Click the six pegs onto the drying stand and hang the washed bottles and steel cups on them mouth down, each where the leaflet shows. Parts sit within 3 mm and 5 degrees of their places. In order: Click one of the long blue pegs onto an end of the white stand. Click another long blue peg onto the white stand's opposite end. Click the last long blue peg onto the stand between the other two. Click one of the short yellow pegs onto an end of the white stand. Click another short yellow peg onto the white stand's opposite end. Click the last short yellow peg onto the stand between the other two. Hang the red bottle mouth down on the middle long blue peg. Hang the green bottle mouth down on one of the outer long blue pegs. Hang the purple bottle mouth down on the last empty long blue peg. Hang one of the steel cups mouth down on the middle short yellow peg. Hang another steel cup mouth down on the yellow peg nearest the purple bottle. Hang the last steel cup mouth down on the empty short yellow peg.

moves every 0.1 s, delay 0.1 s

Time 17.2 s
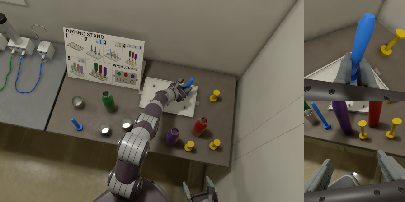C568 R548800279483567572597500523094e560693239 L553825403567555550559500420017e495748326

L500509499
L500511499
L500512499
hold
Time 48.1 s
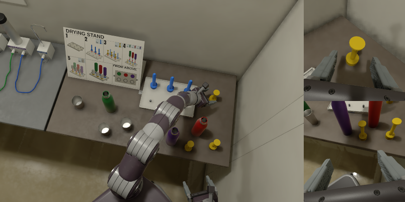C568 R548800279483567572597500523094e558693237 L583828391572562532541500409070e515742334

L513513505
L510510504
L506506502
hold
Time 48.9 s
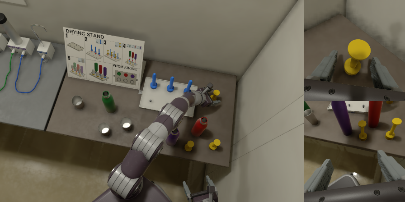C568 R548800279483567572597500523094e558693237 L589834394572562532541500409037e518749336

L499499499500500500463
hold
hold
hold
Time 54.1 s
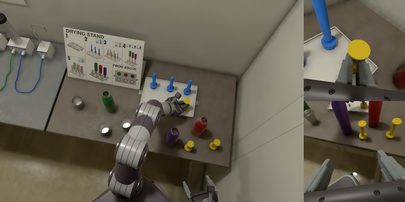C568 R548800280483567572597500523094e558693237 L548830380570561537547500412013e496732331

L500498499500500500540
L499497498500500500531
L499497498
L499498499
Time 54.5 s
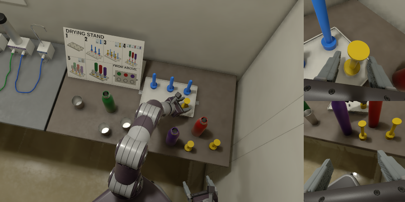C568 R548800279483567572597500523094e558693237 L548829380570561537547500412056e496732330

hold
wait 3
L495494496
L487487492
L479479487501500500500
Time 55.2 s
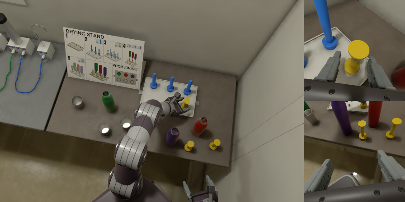C568 R548800280483567572597500523094e558693237 L546827379570561537547500412056e494729329

L472474483
L470470480
L471468480
L473469481
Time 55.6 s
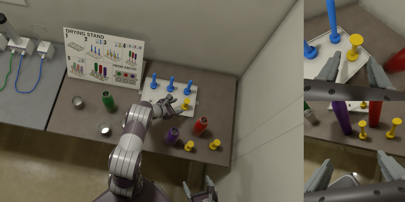C568 R548800279483567572597500523094e558693237 L534815372570560538547501412056e486717323

L476471482
L480475484
L485481487
L490488492
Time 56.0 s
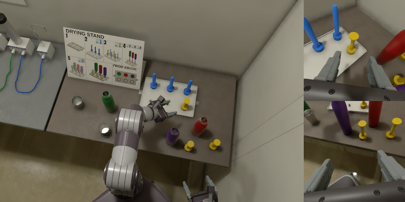C568 R548800279483567572597500523094e558693237 L525805365570560538547501412056e480707316

hold
L499498499
hold
hold
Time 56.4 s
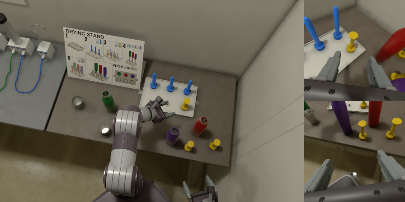C568 R548800279483567572597500523094e558693237 L524804365570560538547500412056e479706315

B500500503
B498499512
B496499525
B494498538
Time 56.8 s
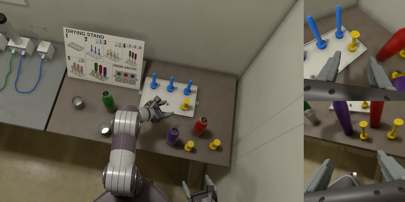C568 R546800281480567571596500526094e558693238 L519804365569561540550500413056e476706314

B493497549
B492497558
B491496566
B490496572
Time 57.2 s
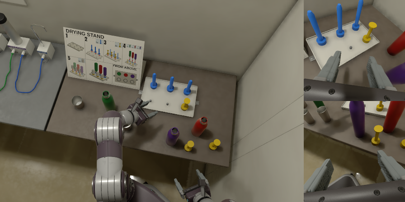C568 R535800286469567567591500542094e554693246 L495804365561560551564500423056e461706307

B489495577
B489495579
B489495579
B489496577
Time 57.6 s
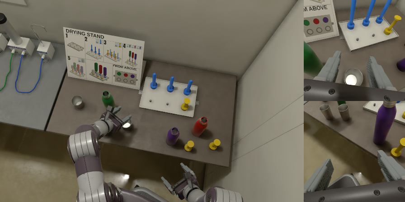C568 R517800289453567557577500564094e546693255 L458804355546560565581500442056e442706293

B490496572
B491496565
B492497557
B493498548
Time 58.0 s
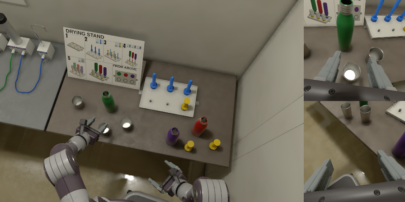C568 R505800289444567548565500576094e538693261 L435804344535560572590500456056e428706278

B495498536
B496499524
B498499511
hold
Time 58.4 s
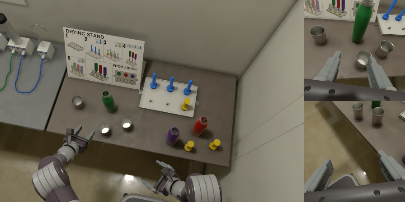C568 R499800288440567544559500580094e535693263 L426804338529560574593500463056e424706271

hold
hold
hold
hold
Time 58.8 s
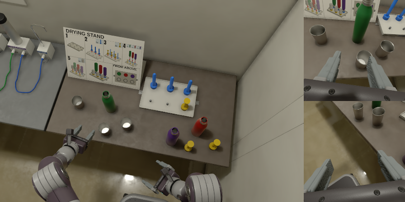C568 R499800289440567544559500580094e535693263 L426804338529560574593500463056e424706271

R512503503500503500476e508503498 Le500500501
R525507508499507499500
R538511513499511499500
R545512516499513499500
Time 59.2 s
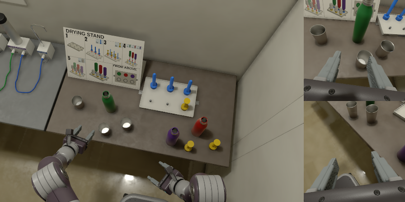C568 R508803292445568548566501575070e541695264 L426804338529560574593500463056e424706271

R548514516498514499500
R549515516498515498500
R548515516499515498500
R549515516499515498500
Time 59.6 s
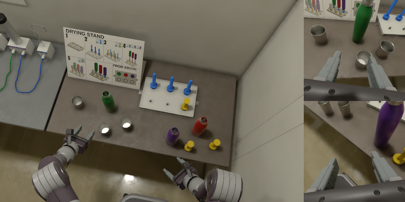C568 R530810300458570558581501558070e555700267 L426804338529560574593500463056e424706272

R549515516498515498500
R548515517498515498500
R541516518499514498500
R533517518499512498500
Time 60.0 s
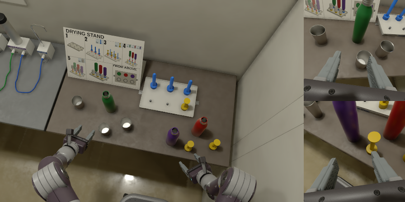C568 R547816306470572563590501543070e565706268 L426804338529560574593500463056e424706272

R520517517499510498500
R509515515499508499500
R502509509
R500502503500502499500
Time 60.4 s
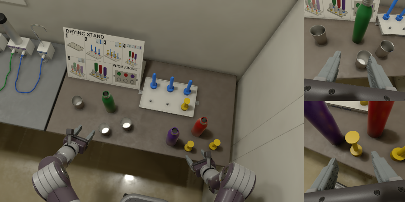C568 R552822313477573564594501533070e565711272 L426804338529560574593500463056e424706271

hold
hold
R497507506
R495515514
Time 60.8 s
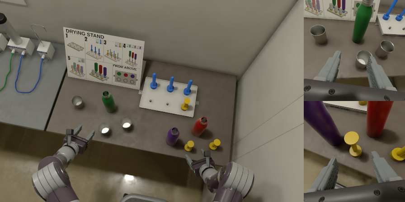C568 R552823314478573565595500532070e564712273 L426804338529560574593500463056e424706272

R493520519
R493520521
R494517518
R495513513
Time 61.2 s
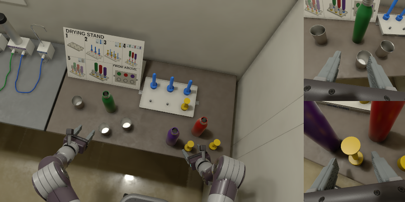C568 R549832323478573564595500532070e561721280 L426804338529560574593500463056e424706271

R497507507
hold
hold
hold
R500499499500500500460
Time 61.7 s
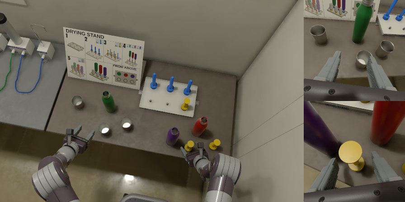C568 R548833325478573565595500532070e560723282 L426804338529560574593500463056e424706271

R500499499500500500460
R500499499500500500460
R501499499500500500466
hold
